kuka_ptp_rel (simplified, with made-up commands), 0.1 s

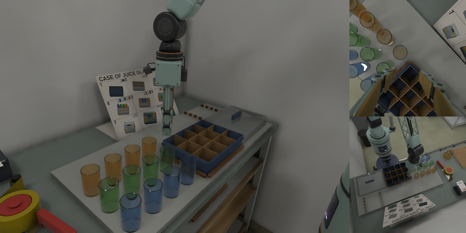R joints -17 33 113 -2 35 -19, 692 198 994, -1 -2 -100, 60 -80 1, 76. Torso joints 151. Camera 202 780 1363, 57 -72 -40, -77 -64 5

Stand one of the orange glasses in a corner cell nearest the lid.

PTP_REL {A1 -1.05, A2 0.64, A3 -1.35, A4 0.05, A5 0.70, A6 -0.89}
